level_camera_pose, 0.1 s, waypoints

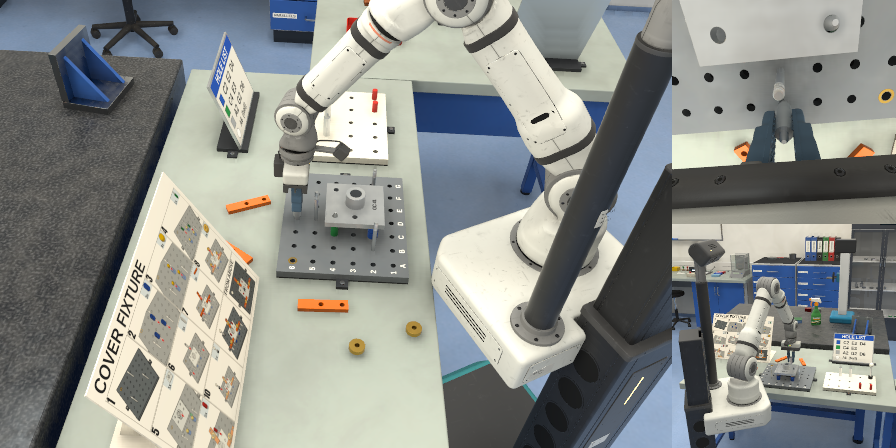R -41 899 973, 0 100 0, -3 0 -100, 15. Base. Camera 1816, 3 70 71, 100 -4 0
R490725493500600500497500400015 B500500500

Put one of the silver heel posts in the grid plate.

R490727493500600500497500400008 B501500500
